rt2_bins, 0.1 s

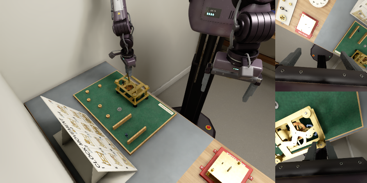R 251 -405 118, 0 -1 -100, -68 -74 0, 26. L 540 62 407, 0 0 -100, 0 -100 0, 110. Base. Camera 999 -27 811, -64 -28 -71, -38 92 -2

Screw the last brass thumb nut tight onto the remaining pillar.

0 128 128 128 128 128 168 195 128 128 128 128 128 128 0 128 128 128
